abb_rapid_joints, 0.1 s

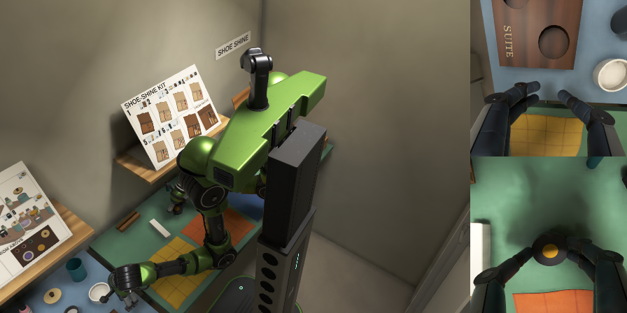R joints -24 -6 107 -149 73 -70, 449 -14 872, 24 -1 -97, -4 -100 0, 49, tips 0 -32 145, 12 34 147, -12 35 146. L joints 64 -13 127 37 -95 118, 276 477 941, 0 4 -100, 99 -12 -1, 27, tips 0 23 145, 12 -21 146, -12 -22 147. Torso joints 693. Base. Camera -427 843 2240, 41 -64 -66, -84 -54 0
T_ROB_R: MoveAbsJ [-23.8,-5.9,107.4,-148.8,73.2,-70.4], vmax, fine, tool0;
T_ROB_R: g_MoveTo 49.3;
T_ROB_R: Set_thumb [0.0,-32.0,144.5];
T_ROB_R: Set_index [11.5,34.2,146.5];
T_ROB_R: Set_middle [-11.5,34.7,146.4];
T_ROB_L: MoveAbsJ [63.9,-12.7,126.5,36.5,-95.1,117.7], vmax, fine, tool0;
T_ROB_L: g_MoveTo 27.4;
T_ROB_L: Set_thumb [0.0,22.9,145.3];
T_ROB_L: Set_index [11.5,-21.2,146.0];
T_ROB_L: Set_middle [-11.5,-21.9,146.6];
Set_torso [693.3];
Set_base [0.0,0.0,0.0];

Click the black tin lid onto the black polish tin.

T_ROB_R: MoveAbsJ [-17.9,-13.5,115.0,-147.8,72.4,-76.4], vmax, fine, tool0;
T_ROB_R: g_MoveTo 34.8;
T_ROB_R: Set_thumb [0.0,-11.6,138.3];
T_ROB_R: Set_index [11.5,15.1,142.6];
T_ROB_R: Set_middle [-11.5,15.8,142.4];
T_ROB_L: MoveAbsJ [63.8,-12.7,126.5,36.4,-95.0,117.7], vmax, fine, tool0;
T_ROB_L: g_MoveTo 27.3;
T_ROB_L: Set_thumb [0.0,22.5,145.2];
T_ROB_L: Set_index [11.5,-21.3,146.0];
T_ROB_L: Set_middle [-11.5,-21.2,146.5];
